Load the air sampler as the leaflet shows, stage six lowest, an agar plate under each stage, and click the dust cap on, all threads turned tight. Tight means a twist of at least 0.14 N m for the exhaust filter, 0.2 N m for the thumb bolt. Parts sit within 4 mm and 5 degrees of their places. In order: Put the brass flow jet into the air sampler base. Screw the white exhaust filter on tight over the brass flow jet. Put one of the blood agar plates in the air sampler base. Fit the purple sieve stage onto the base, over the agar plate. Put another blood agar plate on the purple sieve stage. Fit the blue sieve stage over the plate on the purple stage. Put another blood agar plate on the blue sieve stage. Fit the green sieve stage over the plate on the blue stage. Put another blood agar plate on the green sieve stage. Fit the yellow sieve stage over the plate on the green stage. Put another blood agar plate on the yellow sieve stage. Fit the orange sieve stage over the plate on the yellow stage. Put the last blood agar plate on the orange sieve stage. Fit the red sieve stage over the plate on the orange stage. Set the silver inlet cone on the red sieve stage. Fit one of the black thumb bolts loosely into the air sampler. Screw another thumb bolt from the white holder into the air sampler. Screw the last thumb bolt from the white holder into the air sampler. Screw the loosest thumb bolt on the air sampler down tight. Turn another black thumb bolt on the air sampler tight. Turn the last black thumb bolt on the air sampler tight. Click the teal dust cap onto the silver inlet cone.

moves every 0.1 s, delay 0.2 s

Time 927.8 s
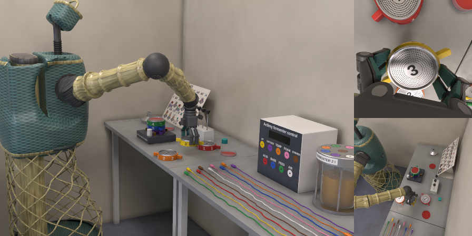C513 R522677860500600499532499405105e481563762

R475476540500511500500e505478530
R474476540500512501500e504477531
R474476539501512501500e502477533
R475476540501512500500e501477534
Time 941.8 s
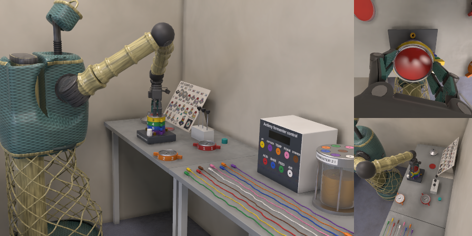C513 R476655927500600499514499401086e486534825

hold
R499495500e501502496
R499487500
R501483492500499500516
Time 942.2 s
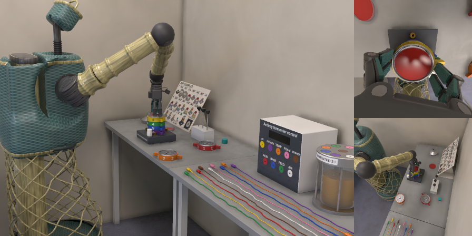C513 R475655926500600499514499401096e486534825

R504483478
R507491465e496501459
R510500456e498507452
R511508452e497510450
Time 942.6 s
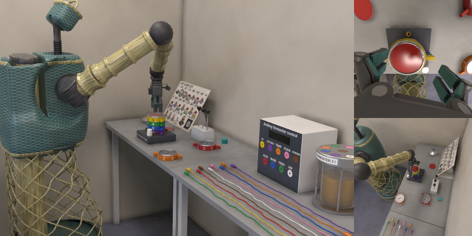C513 R477649920501600499515499401112e484532817

R510508451e495511449
R509510452e494514450
R510514453e493516453
R510519454e493519455
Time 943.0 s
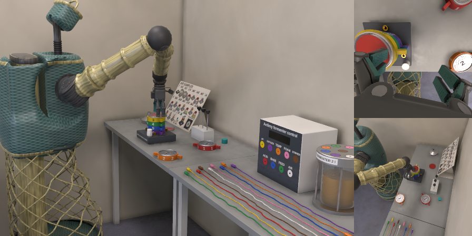C513 R481652899500600500515500401112e482536795

R510521455e493521457
R510522456e492524457
R510522456
R509523456
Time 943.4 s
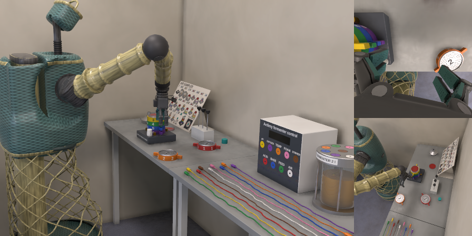C513 R486660878500600500515500401112e479545774

R510522456e484527455
R510522456e483533456
R510522457
R509520462
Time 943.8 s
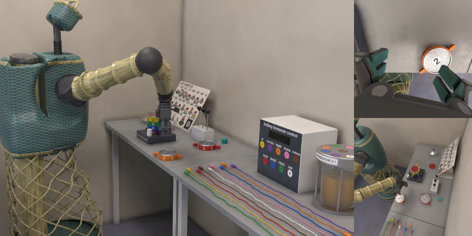C513 R490670859500600500515500401112e473557754

R507515469
R505510478
R503507486e491517485
R502504492e495513491
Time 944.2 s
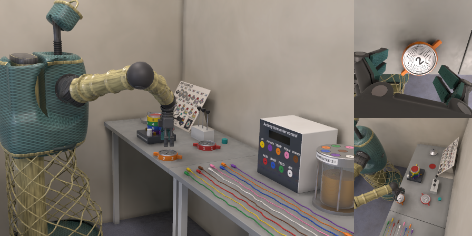C513 R493678843499600500515500401112e465571737

Re499503498
hold
R500500501
hold
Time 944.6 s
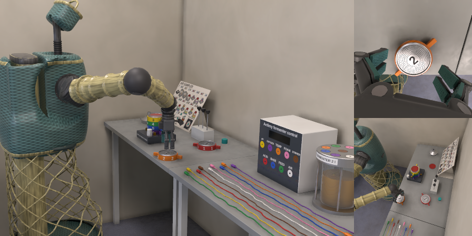C513 R494679840500600499515499401112e462577733

hold
hold
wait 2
R500507500
R501516499
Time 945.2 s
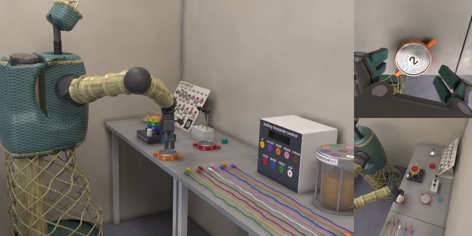C513 R494680840500600499515499401112e462576733

R501519499
R500518500
R499515501
R499513501
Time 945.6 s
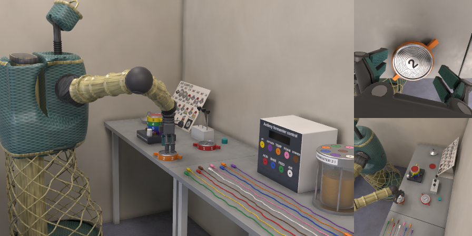C513 R494685839500600499515499401112e464576735

R499511501
R500509500
R500505500
hold
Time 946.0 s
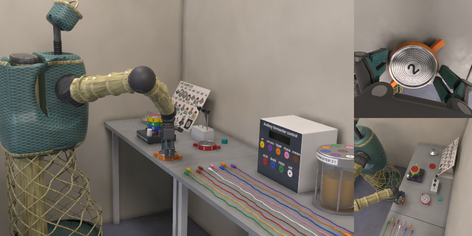C513 R494692840500600499515499401112e467576738

hold
hold
R500500500500500500486
hold
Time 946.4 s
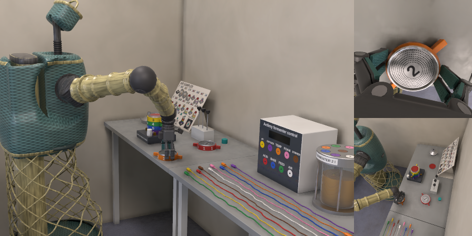C513 R494693839500600499515499401112e468576738

hold
hold
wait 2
R499491501e496504495
R499482503e494501493
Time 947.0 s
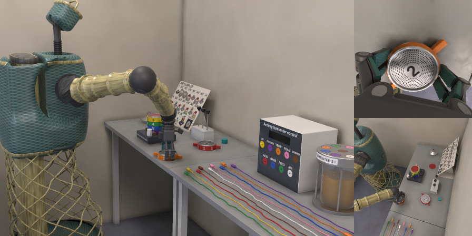C513 R494693839500600499515499401107e467576738

R498473511500503500500
R496467523500506500500
R494467533500508500500
R493469540500510500500e517467535
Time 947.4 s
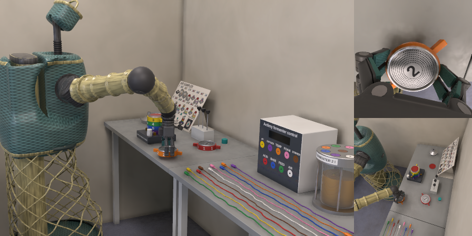C513 R494686841500600499513499401107e466575738

R493471542500511500500e518468539
R493472542500511501500e516469540
R493472542501511501500e512469539
R493472542501512500500e510471539
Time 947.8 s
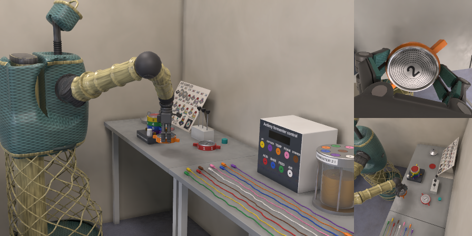C513 R491673858501600498499498400107e473560752

R493471542501512500500e508473539
R493471543501511500500e506474539
R493473544500511500500e505475541
R493476545500512501500e505476543
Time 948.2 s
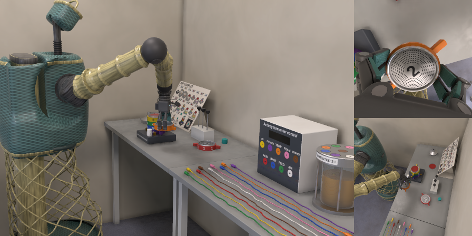C513 R488660876500600499481499402107e478546770

R493481546501512501500e504478545
R493485547501512500500e504481548
R493490548501513500500e503484550
R493494548501513500500e502487551
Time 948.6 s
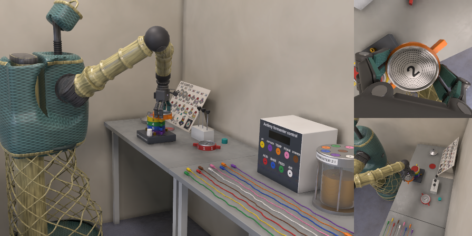C513 R485650896500600499464499407107e480535790

R494497540501511500500e502492542
R495498531501508500500e501495532
R497498520501505500500e500497521
R498499512500503500500e500499513
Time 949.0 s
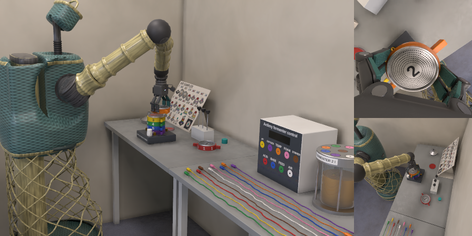C513 R482647916500600498447499415107e481529812

R499500506500502500500
R500500502
hold
hold
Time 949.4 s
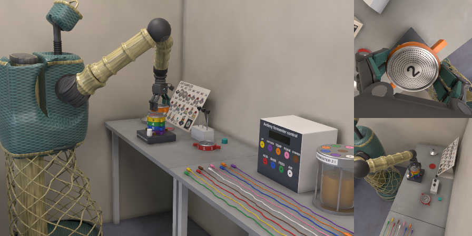C513 R481647923500600499442499419107e481528819

R500499500
hold
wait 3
R493501505
R487502509500501500500
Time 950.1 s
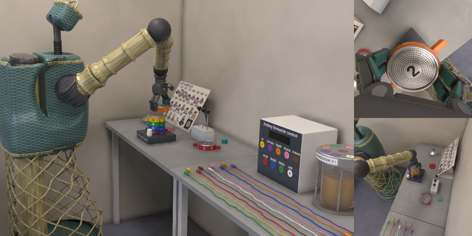C513 R481647923500600499442499419107e481528819

R486506509
R489509507e502502511
R495511503e504505508
R499511501e503504505
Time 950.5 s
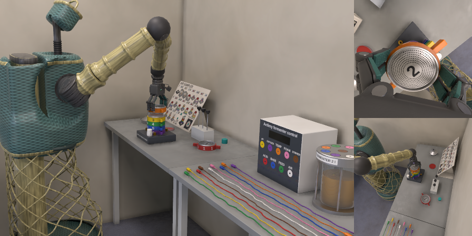C513 R476649926500600499441499419107e481527823

R499509501e503504504
R499508500
R500507500
R500507500
